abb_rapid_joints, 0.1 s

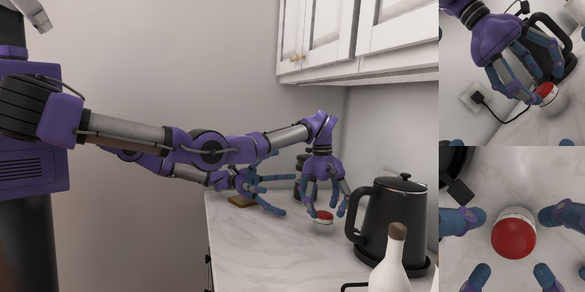R joints 69 10 32 40 -119 -63, 806 -410 998, 7 -9 -99, -6 99 -9, 86, tips 0 -53 179, 53 0 179, 0 53 179, -53 1 179. L joints 56 -19 15 123 -73 -7, 762 -246 1046, 25 -95 20, -97 -26 0, 195, tips 0 110 179, 110 0 179, 0 -110 179, -109 0 179. Camera 30 -904 1350, 57 80 -18, 82 -57 3
T_ROB_R: MoveAbsJ [69.0,10.2,32.3,39.7,-119.1,-62.8], vmax, fine, tool0;
T_ROB_R: g_MoveTo 86.3;
T_ROB_R: Set_thumb [0.0,-52.7,178.7];
T_ROB_R: Set_index [53.1,0.3,178.6];
T_ROB_R: Set_middle [0.1,53.2,178.7];
T_ROB_R: Set_ring [-52.9,0.5,178.6];
T_ROB_L: MoveAbsJ [55.6,-19.1,14.9,122.9,-73.3,-6.8], vmax, fine, tool0;
T_ROB_L: g_MoveTo 195.4;
T_ROB_L: Set_thumb [0.0,109.7,178.9];
T_ROB_L: Set_index [109.8,0.0,178.8];
T_ROB_L: Set_middle [0.0,-109.8,178.8];
T_ROB_L: Set_ring [-109.3,-0.2,179.0];

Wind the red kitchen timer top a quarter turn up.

T_ROB_R: MoveAbsJ [66.9,10.5,36.6,41.7,-120.7,-83.5], vmax, fine, tool0;
T_ROB_R: g_MoveTo 86.4;
T_ROB_R: Set_index [53.3,0.3,178.7];
T_ROB_R: Set_ring [-53.6,0.5,178.5];
T_ROB_L: MoveAbsJ [55.6,-19.1,14.8,123.0,-73.3,-6.9], vmax, fine, tool0;
T_ROB_L: Set_thumb [0.0,109.8,178.8];
T_ROB_L: Set_index [109.9,0.0,178.8];
T_ROB_L: Set_middle [0.0,-109.9,178.8];
T_ROB_L: Set_ring [-109.4,-0.3,178.9];
